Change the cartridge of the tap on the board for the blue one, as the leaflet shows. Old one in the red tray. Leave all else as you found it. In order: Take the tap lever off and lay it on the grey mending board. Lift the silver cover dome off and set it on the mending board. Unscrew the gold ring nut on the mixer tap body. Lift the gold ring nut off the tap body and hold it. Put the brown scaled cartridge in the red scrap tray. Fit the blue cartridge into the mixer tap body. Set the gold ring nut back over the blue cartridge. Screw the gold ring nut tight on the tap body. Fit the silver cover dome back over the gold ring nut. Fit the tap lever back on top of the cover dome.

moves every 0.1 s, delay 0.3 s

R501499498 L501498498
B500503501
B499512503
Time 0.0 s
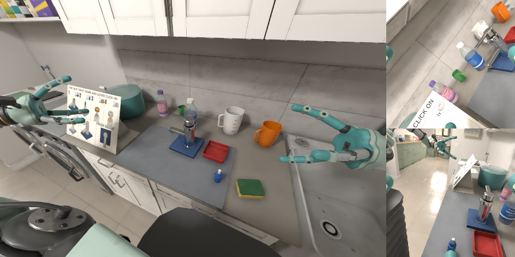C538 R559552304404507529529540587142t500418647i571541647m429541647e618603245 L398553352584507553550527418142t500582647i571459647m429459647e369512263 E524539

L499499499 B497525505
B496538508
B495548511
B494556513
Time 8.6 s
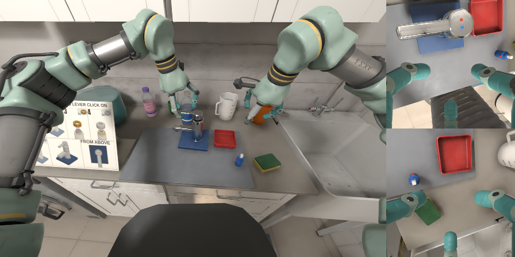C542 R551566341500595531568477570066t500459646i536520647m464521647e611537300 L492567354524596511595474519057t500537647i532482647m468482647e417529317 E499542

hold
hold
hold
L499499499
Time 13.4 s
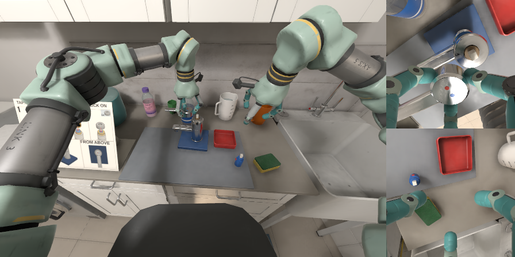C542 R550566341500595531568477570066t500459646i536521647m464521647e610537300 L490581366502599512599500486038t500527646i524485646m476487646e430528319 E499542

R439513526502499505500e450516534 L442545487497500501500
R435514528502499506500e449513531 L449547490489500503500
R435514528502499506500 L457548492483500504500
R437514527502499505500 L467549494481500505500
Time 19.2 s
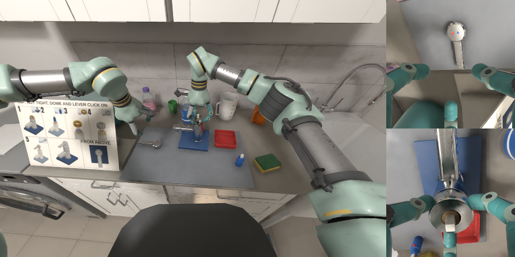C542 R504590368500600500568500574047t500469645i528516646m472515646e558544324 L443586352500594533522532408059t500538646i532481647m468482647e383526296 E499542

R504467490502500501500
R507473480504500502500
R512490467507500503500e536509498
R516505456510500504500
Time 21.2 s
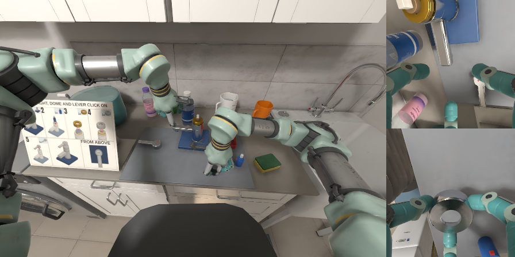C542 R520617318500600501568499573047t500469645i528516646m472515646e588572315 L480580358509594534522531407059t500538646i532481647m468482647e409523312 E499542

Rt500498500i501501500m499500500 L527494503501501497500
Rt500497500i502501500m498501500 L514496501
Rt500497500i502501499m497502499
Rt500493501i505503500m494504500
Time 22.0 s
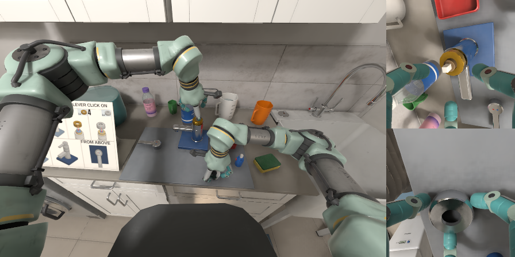C542 R520625318500600500568500573058t500463646i532518646m468518646e589578313 L502576362516592535522531407059t500538646i532481647m468482647e426523317 E499542

Rt500499500
R499499500 L498499499
hold
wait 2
R499490499 L500503502495501503500
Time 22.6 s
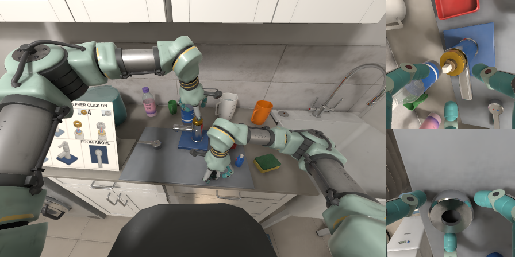C542 R520625318500600500568500573066t500459646i536520646m464520646e589578313 L502576362516592535522531407059t500538646i532481647m468482647e426523317 E499542

R499480499 L502508506489502506500
R500468499 L504513510483503509500
R503459501501500500500t500504500i497498500m503498500 L506517513480504510500
R511453506505500501500t500511500i490495500m510495500 L507519514479505510500
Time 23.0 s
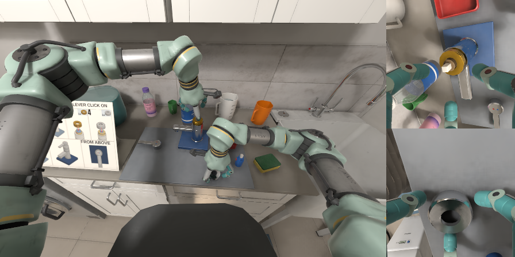C542 R520624318500600500568500573066t500459646i536520646m464520646e589577313 L501577362515593533521530407059t500538646i532481647m468482647e426523317 E499542

R519448512510500502500t500512500i490495500m510495500e519465497 L506520513479505509500
R528445518515500502500t500511500i490495500m510495500e529464491 L505521509484504507500
R534442523518500503500t500507498i491495497m510494497e535463485 L504522505489502505500t500496500i496503500m504502500
R538441526518500502500t500502500i499499500m502499500 L502522502i495503500m505502500
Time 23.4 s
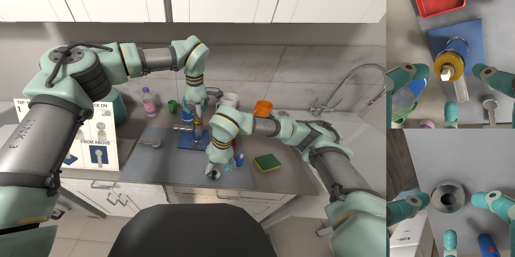C542 R521612319499600503568499574053t500466646i530517646m470517646e589570315 L503582366506599513515512402059t500538646i532481647m468482647e438524319 E499542

R539440527515500501500t500506499i493496498m507496498 L500520500t500496500i495503500m505502500
R539440527512500500500t500516494i481489491m519489491 L498514499t500496500i495503500m505503500
R538440528509500499500t500502499i497498499m503498499 Lt500496500i495503500m505503500
R537441528507500498500t500493503i507504504m493504504 L498503499t500496500i495503500m500501500
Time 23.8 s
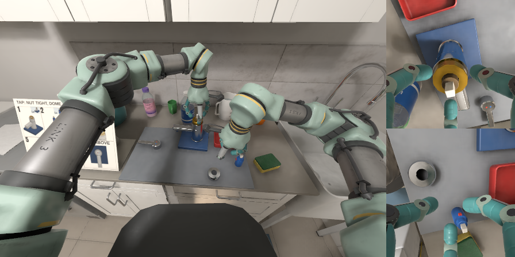C542 R531595327496598520568488572036t500474646i522513645m478513645e598558311 L504589368500600500512500401051t500534646i529483647m471483647e450528320 E499542

R536444526505500497500m488507506 Lt500496500i499500499
R530453522 L499500498t500495499i491505497m508505497
R523464516 Lt500483493i476514488m525514488
R513477510 Lt500472486i464521476m538521476
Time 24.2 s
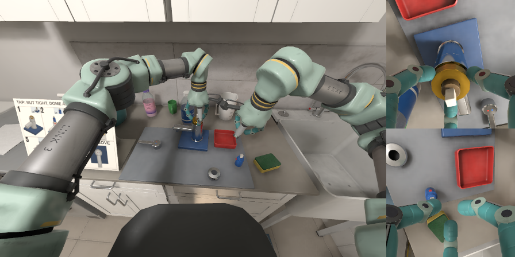C542 R543578336497595530568480571028t500477646i518511645m482511645e608545304 L504592368500600500512500401045t500530646i526485648m473485647e451531321 E499542

Lt500469483i461523471m540522471
Lt500470484m539522472
Li461521472
hold
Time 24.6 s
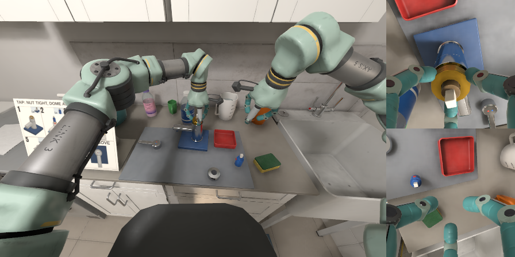C542 R550567341499595531567478570036t500474647i522513647m478513647e612537299 L504592368500600500512500401040t500528646i525487646m475486646e450531321 E499542

Li460521472
hold
hold
R498499498
R498499498500500499500
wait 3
L499498499500495500500
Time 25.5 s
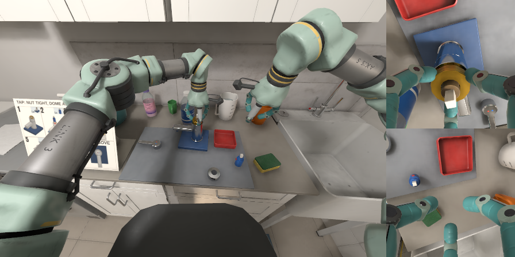C542 R551566341499595531567478570036t500474647i522513647m478513647e612536299 L504592368500600500512500401040t500527645i525487646m475486646e450531321 E499542

L499498499500489500500
L499498499500480500500i460520472m540521472
L499498498500473500500
L499498499500462500500i458517473m537523473
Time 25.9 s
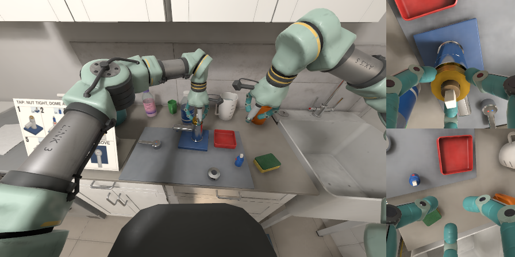C542 R551566341500595531567477570036t500474647i522513647m478513647e611535299 L504592368500600500512500401040t500527645i525487646m475486646e450531321 E499542

L500498499500452500500
L500498499500440500500
L499498499500431500500i457516472m537524473
L499498498500424500500e502509502
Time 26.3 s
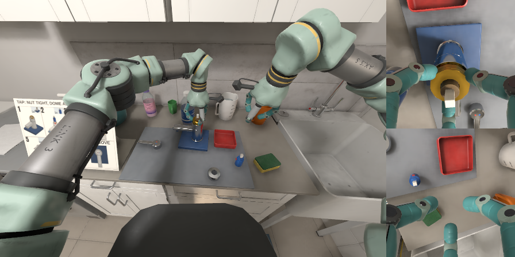C542 R551566341500595531567477570036t500474647i522513647m478513647e612535299 L504592368500600500535500406040t500527645i527489646m477484646e451531321 E499542

L499498498500421500500
L498498498500420500500
L498498498500420500500i460520472m540521472
L498498497500421500500
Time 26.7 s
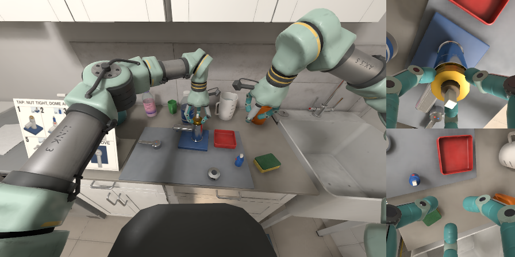C542 R551566341500595531567477570036t500474647i522513647m478513647e611535299 L504592368500600500585500447040t500527645i524485646m474487646e451532321 E499542

L499499497500421500500
L499499497500421500500
L499498497500420500500
L499498497500420500500
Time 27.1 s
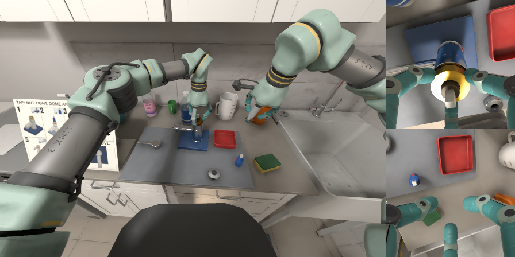C542 R551567341500595531567477570036t500474647i522513647m478513647e611535299 L504592368500600500596501527040t500527645i524485646m475486646e450534321 E499542

L499498497501420500500i460520472m540520472e501511502
L500499497501420500500
L500499497500420500500
L500499497500420500500
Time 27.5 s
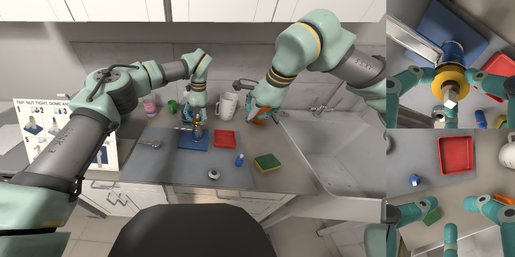C542 R551567341500595531567477570036t500474647i522513647m478513647e612535299 L504592368500600499545501589040t500527645i524485646m475486646e450535322 E499542

L500499498500421500500
L500499498500421500500
L500499498500421500500
L500499498500420500500
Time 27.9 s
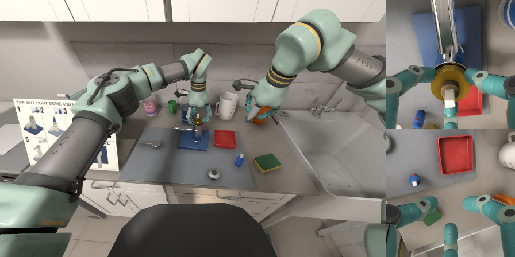C542 R551567341500595531567477570036t500474647i522513647m478513647e612535299 L504592368500600500464500593040t500527645i524486646m475486646e450538322 E499542

L500499498500420500500e505514502
L500499498500420500500
L500499498500422500500t500478490i467516481m533516481
L500499499500430500500t500492498i488506496m512506496
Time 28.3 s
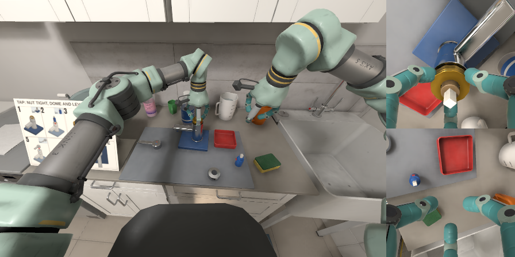C542 R551566341500595531567477570036t500474647i522513647m478513647e612535299 L504592368500600500407500537040t500527645i524486646m475486646e450541323 E499542

L500499499500441501500t500501500i500499500m499500500
L500499499500460501500t500502500i501499500m499499500
Lt500502500i502498500m498499500
Lt500502500i503498500m497498500
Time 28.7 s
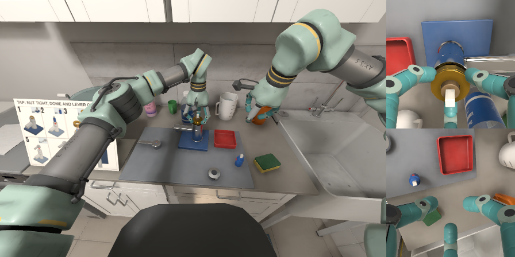C542 R551567341500595531567477570036t500474647i522513647m478513647e612536299 L504592368501600500409501458041t500528646i525486647m475486646e450544323 E499542

Lt500502499
hold
hold
L498499498t500500501i501499500m499500500
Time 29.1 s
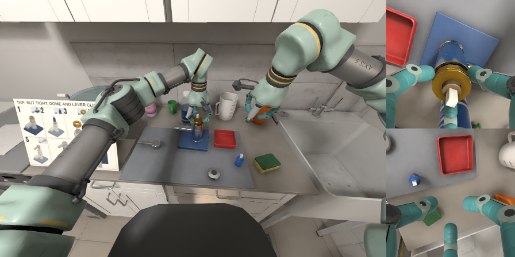C542 R551567341500595531567477570036t500474647i522513647m478513647e612536299 L504592368500600500429500430048t500532646i527484647m472484647e450545323 E499542

Lt500501501
L498499498500507499500
L498499498500520499500
L498499499500538499500t500501501
L498498498500554500500m500499500
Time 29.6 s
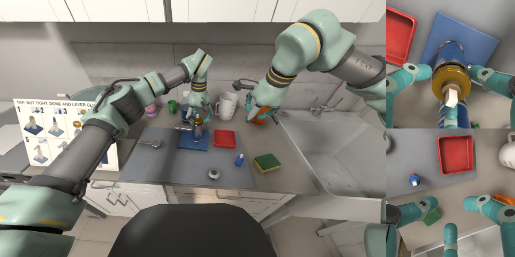C542 R551567341500595531567477570036t500474647i522513647m478513647e611535299 L504592368500600500429500429052t500534646i530483647m470483647e450545323 E499542

L499498499500566500500t500501500
L499498498500572500500
L499498499500574500500
L499499498500575499500
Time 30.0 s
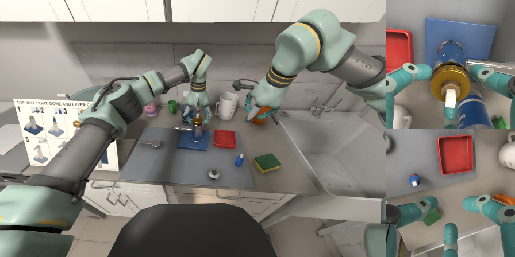C542 R551567341500595531567477570036t500474647i522513647m478513647e612535299 L504592368500600500408500461053t500535647i530483647m470483647e450544323 E499542

L499498499500575499500
L499499498500575499500
L499499499500575500500e504497498
L499498498501575500500
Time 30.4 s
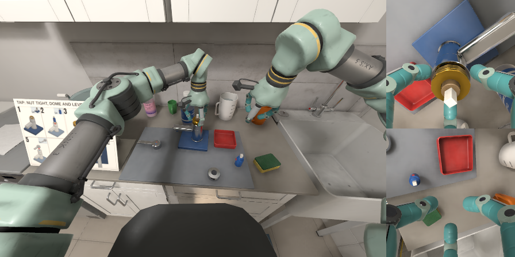C542 R551567341500595531567477570036t500474647i522513647m478513647e611535299 L504592368500600500407500536054t500535646i530483647m470482647e450541323 E499542

L499499498500575500500
L499499498500575500500
L498499498500575500500
L499498498500575499500
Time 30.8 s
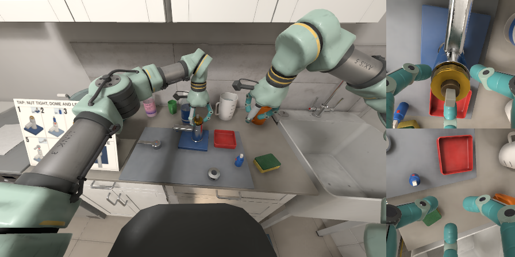C542 R551567341500595531567477570036t500474647i522513647m478513647e611536299 L504592368500600500459500591054t500535646i530483647m470482647e450539323 E499542

L499498498500576499500
L499498499500575499500
L498499499500575500500
L499498499501575500500
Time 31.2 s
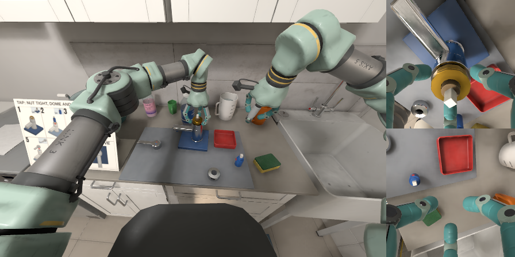C542 R551567341500595531567477570036t500474647i522513647m478513647e611536299 L504592368500600499535501594054t500535646i530483647m470482647e450536322 E499542

L499498498501575500500
L499499498500576500500
L498499498500575500500
L498499498500575500500
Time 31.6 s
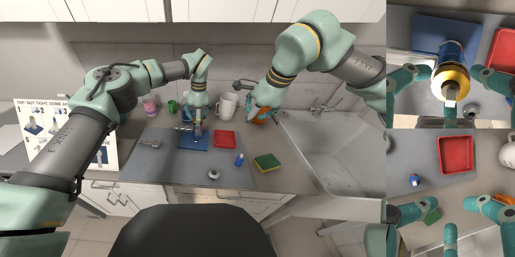C542 R551567341500595531567477570036t500474647i522513647m478513647e612536299 L504592368499600500591501541054t500535646i530483647m470482647e450534322 E499542

L498498499500571499500t500496500i495503500m504503500
L499498499500564499500
L499499499500549500500t500496500i495503500m505503500
L499499498500530500500t500496500i495503500m505503500
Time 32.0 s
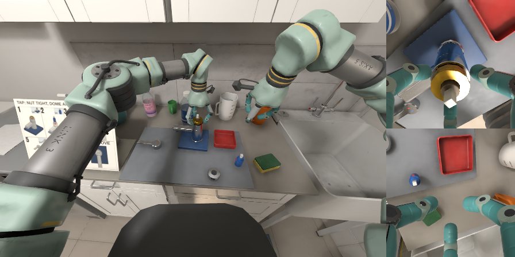C542 R551567341500595531567477570036t500474647i522513647m478513647e611536299 L504592368499600500594501465053t500535646i530483647m470482647e450532321 E499542

Lt500498500i500500499m501500499
Lt500489496i484510493m516509493
Lt500477490i470519482m530517483
Lt500469483i461524471m539522472
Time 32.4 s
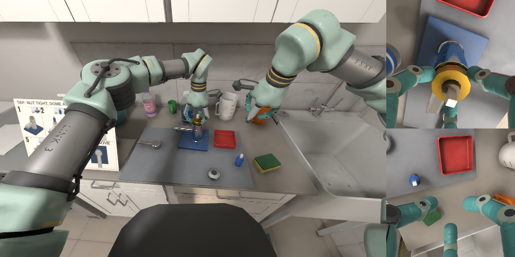C542 R551567341500595531567477570036t500474647i522513647m478513647e612536299 L504592368500600500565500424044t500531647i525485647m474485647e451531321 E499542

Lm538521473
Lt500470484i462524472
Li463524472
L499497498t500471485
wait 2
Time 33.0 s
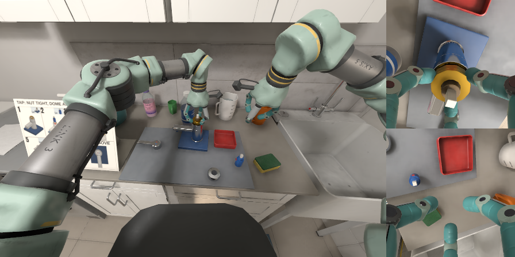C542 R551567341500595531567477570036t500474647i522513647m478513647e612536299 L504593368500600500563500422040t500528645i523485646m476486646e450531321 E499542

L499497497500486500500e503506501
L499497497500471500500
L499497497500453500500
L499497498500440500500
L499497498500432500500
L499497498500429500500
L499497498500427500500
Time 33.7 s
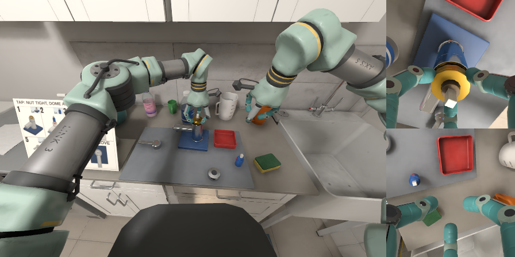C542 R551566341500595531567477570036t500474647i522513647m478513647e612535299 L504592368500600500578500438040t500528645i524485646m476486646e450532321 E499542

L499497498500427500500i462525472m537520474
L499497498500427500500
L499497498501427500500e502509502
L499497498501427500500
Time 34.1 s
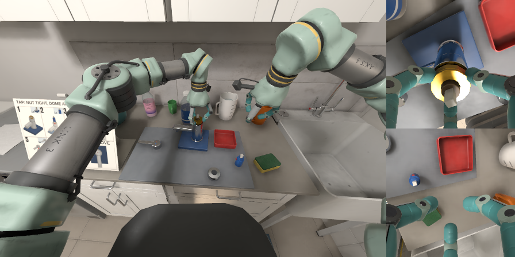C542 R551566341500595531567477570036t500474647i522513647m478513647e612535299 L504592368499600500600501505040t500528645i524485646m476486646e450533321 E499542

L499497498500426500500
L499497498500426500500
L499497498500426500500
L499497498500427500500
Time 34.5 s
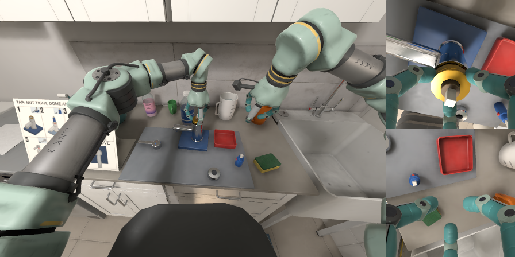C542 R551566341500595531567477570036t500474647i522513647m478513647e612535299 L504592368499600500569500572040t500528645i524486646m477485646e450535322 E499542

L498497498500427500500
L498497498500427500500
L498497498500427500500
L498497498501426500500e502512502
